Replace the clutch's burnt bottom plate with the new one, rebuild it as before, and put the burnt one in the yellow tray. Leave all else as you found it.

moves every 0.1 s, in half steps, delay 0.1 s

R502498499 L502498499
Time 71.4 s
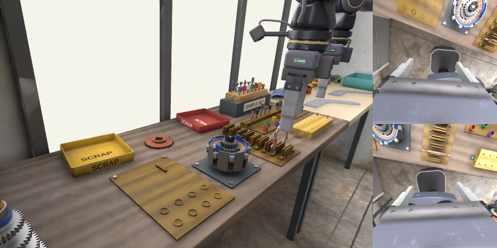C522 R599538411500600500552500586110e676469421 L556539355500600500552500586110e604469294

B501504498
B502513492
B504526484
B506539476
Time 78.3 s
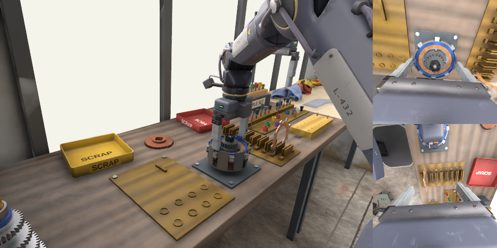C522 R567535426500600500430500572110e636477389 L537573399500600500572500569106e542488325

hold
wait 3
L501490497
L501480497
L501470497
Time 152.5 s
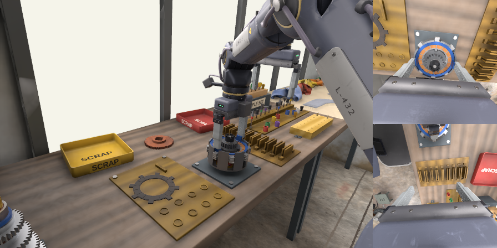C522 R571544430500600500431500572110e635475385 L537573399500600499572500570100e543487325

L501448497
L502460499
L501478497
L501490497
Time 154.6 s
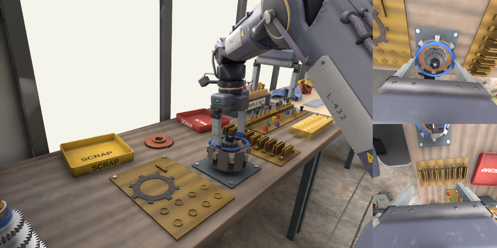C522 R571543430500600500431500572110e635474385 L536570399508599492572500570100e541491328

L496500502
L497500499501500502500
L497502499504500505500
L499502498508500507500
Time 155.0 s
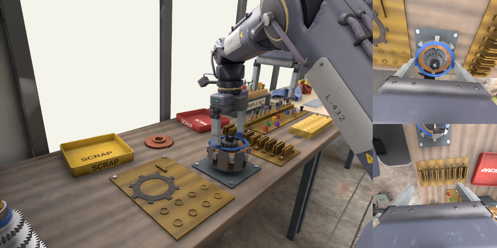C522 R572543429500600500431500572110e635474385 L536570399508599492572500570100e541491329

L499502498508500507500
L499502498508500507500
L501502497508500507500
L501502497508500507500
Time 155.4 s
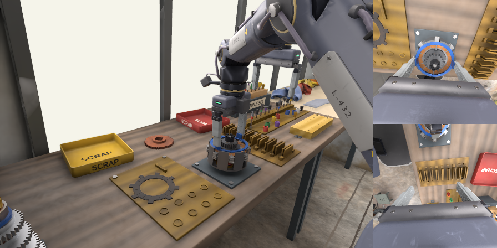C522 R572543429500600500431500572110e635474385 L536572399503600497572500570100e542489327

L501500497
L501500497
L501500497501500502500
hold
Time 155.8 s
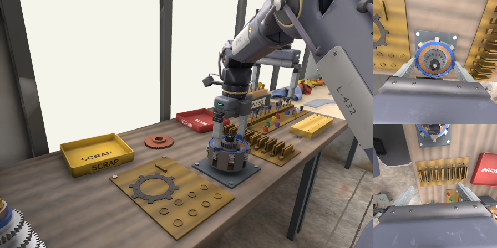C522 R571543430500600500431500572110e635474385 L536572399501600500572500570100e543487325

hold
hold
L499500498500500500510
hold
hold
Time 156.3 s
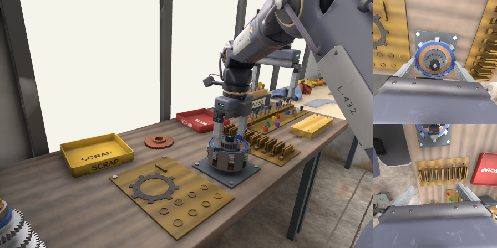C522 R571543429500600500431500572110e635474385 L537572399500600500572500570100e543487325

hold
hold
L501498497
L501496497
L501492497
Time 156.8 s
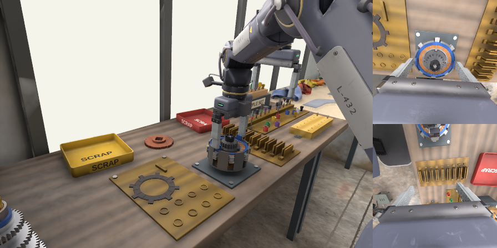C522 R571543430500600500431500572110e635474385 L536572399500600500572500570110e543487325

L501488497
L502486499
L502488499
hold
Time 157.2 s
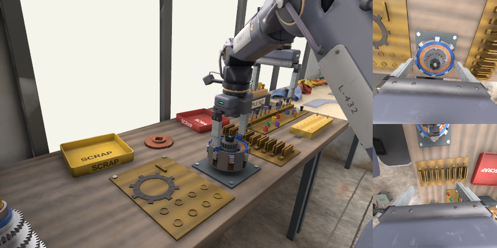C522 R571543429500600500431500572110e635474385 L536571399500600500572500570110e543487325

hold
L501500497500500500480
hold
hold
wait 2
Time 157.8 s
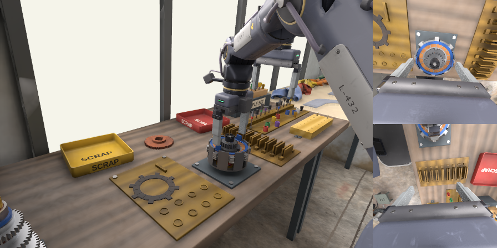C522 R571543429500600500431500572110e635474385 L537570399500600500572500570102e543487325

hold
hold
L501502497
L501508497
L499512498
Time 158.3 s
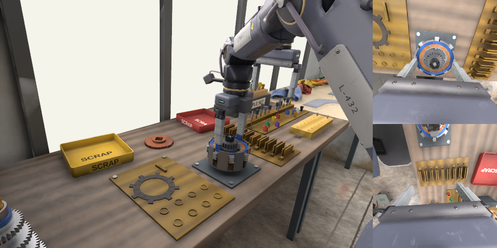C522 R571543429500600500431500572110e635474385 L537570399500600500572500570090e543487325

L499512498
L499518498e489510505
L499524498
L499530498
